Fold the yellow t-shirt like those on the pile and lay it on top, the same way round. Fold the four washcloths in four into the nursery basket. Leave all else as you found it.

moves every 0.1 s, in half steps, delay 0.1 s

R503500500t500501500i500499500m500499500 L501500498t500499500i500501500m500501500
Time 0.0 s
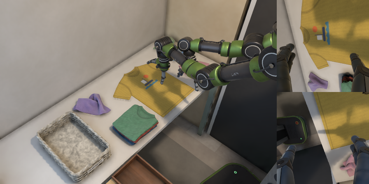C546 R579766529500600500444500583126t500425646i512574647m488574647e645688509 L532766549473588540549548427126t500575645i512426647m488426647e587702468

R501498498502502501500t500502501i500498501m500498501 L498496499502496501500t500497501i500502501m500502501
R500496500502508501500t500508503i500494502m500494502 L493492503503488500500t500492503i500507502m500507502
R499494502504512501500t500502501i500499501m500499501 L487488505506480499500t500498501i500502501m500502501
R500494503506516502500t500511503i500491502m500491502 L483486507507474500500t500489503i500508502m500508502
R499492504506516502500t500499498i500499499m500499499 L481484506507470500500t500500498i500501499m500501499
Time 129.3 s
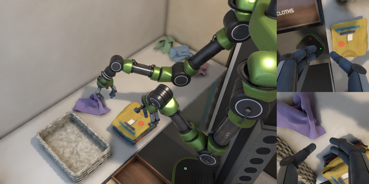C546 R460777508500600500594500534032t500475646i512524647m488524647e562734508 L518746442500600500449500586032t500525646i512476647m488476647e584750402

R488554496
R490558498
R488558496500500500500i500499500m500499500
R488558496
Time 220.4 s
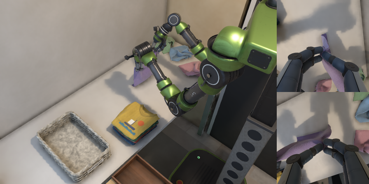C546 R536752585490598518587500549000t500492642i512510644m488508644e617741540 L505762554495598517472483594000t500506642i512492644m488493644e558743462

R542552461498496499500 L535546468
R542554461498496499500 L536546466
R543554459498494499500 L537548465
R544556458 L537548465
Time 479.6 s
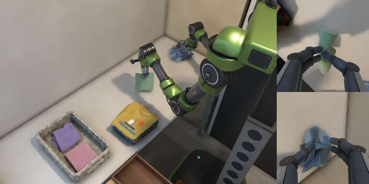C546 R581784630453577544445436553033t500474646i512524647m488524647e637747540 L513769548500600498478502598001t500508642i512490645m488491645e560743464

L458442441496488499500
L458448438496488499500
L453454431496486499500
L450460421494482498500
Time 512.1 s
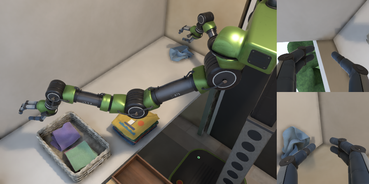C546 R581752630441557557459418539033t500474646i512524647m488524647e640748537 L376738444410544508543590489040t500529646i512472647m488472647e504711436

R501468498505500506500 L521504578439590496500
R503472500505500506500 L527510573439588493500
R503476500 L534514563440588492500
R503480500504500505500 L539518556438586491500t500501500i500499500m500499500
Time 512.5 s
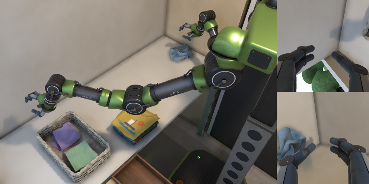C546 R581747630439553559461415536033t500474646i512524647m488524647e640748537 L378738457421552533528578444040t500529646i512472647m488472647e502708439

R503484500 L541518546439584489500
L545522537440582487500
L548522526442580486500
L548520519444578485500
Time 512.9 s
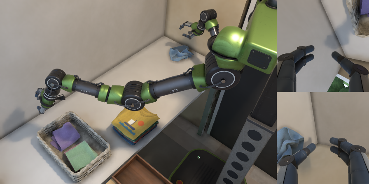C546 R581744630438551560463414535033t500474646i512524647m488524647e640748538 L384742466443568545500555416041t500530646i512472647m488472647e501705442

R501498498 L545516509445574484500
L545516502447570482500
L542514495448566483500
L541510490451564483500
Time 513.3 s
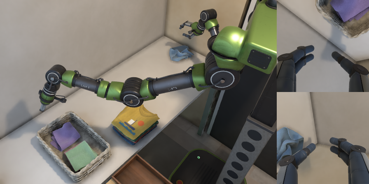C546 R581744630438551560463414535033t500474646i512524647m488524647e640748538 L391745468467585541468530410041t500530646i512471647m488471647e500703445

L538506485453560484500
L535502481454558482500
L531500480455554483500
L528498478460550484500t500501500i500499500m500499500
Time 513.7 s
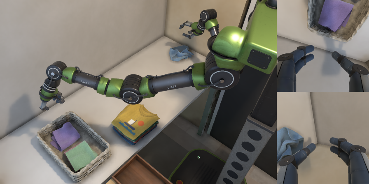C546 R581744630438551560463414535033t500474646i512524647m488524647e640748538 L398747466486596525441513420041t500530646i512471647m488471647e500701448

L523494477463544484500
L521492478468538487500
L514494483475526490500
L509496491486516495500
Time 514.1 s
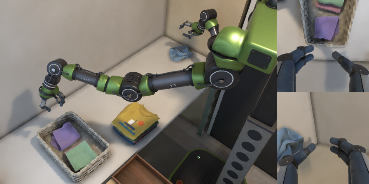C546 R581744630438551560463414535033t500474646i512524647m488524647e640748538 L401746462499600507424504435043t500531646i512471647m488471647e499700450

hold
hold
hold
hold
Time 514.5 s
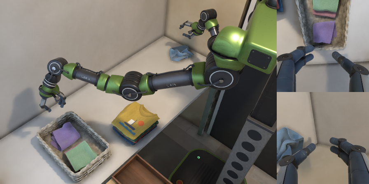C546 R581744630438551560463414535033t500474646i512524647m488524647e640748538 L402746461501600501420502441043t500531646i512471647m488471647e499700450

hold
hold
R503500500
R504500501
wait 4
R501504498 L503502500
R501512498e500512500 L503512500e497510500
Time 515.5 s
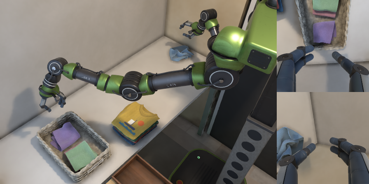C546 R581744630438551560463414535033t500474646i512524647m488524647e640748538 L402746461501600501420502440043t500531646i512471647m488471647e499700450

R501528498e500528500 L503526500e497524500
R501544498e500544500 L503544500e497540500
R503560500e502554497 L501558498e500552500
R503566500e503558495 L501566498e500556500
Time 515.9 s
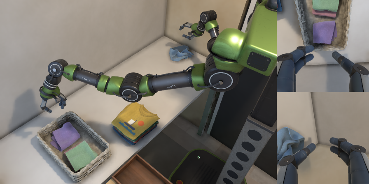C546 R581747630438551560463414535033t500474646i512524647m488524647e640751538 L402749461501600501420502440043t500531646i512471647m488471647e499703450

R503566500e502558497 L502564497e500556500
R501562498e501558498 L504562498e500556500
R501560498e501558498 L503558500e500556500
R501556498e500558500 L503556500e499556502
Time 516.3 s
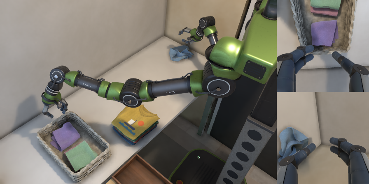C546 R581757630438551560463414535033t500474646i512524647m488524647e641759537 L402759461501600501420502440043t500531646i512471647m488471647e499711450

R503556500e500558500 L503556500e497554500
R503556500e500556500 L503556500e497554500
R503554500e499556502 L503552500e497552500
R501556498e500556500 L501554498e497554500
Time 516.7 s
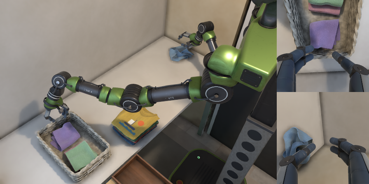C546 R581765630438551560463414535033t500474646i512524647m488524647e641768537 L402768461501600501420502440043t500531646i512471647m488471647e499720450

R500556500e499558502 L501554498e497554500
R500556500e499558502 L501556498e497556500
R502556501e499558502 L503556500e499556502
R503552500e498556503 L503550500e499554502
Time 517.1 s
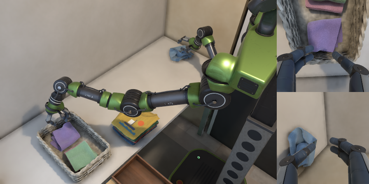C546 R581774630438551560463414535033t500474646i512524647m488524647e641777537 L402776461501600501420502440043t500531646i512471647m488471647e499728450

R503540500e498552506 L503540500e497550500
Re498536506
R501512498
hold
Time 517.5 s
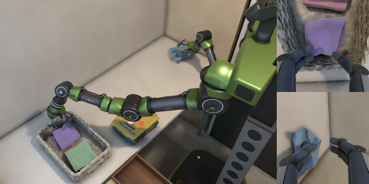C546 R581781630438551560463414535033t500474646i512524647m488524647e640784538 L402783461501600501420502440043t500531646i512471647m488471647e499736450

hold
hold
L501508498
L501516498
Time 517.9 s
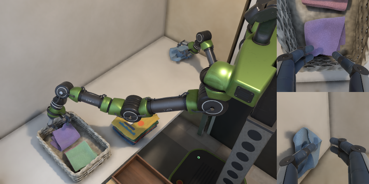C546 R581781630438551560463414535033t500474646i512524647m488524647e640785538 L402783461501600501420502440043t500531646i512471647m488471647e499737450

L501528498
L500540500
L498548499501500498500
L498552499
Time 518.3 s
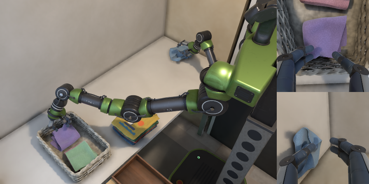C546 R581781630438551560463414535033t500474646i512524647m488524647e640785538 L402788461501600501420502440043t500531646i512471647m488471647e499737450

L498550499
L501546498
L501538498
L503530500
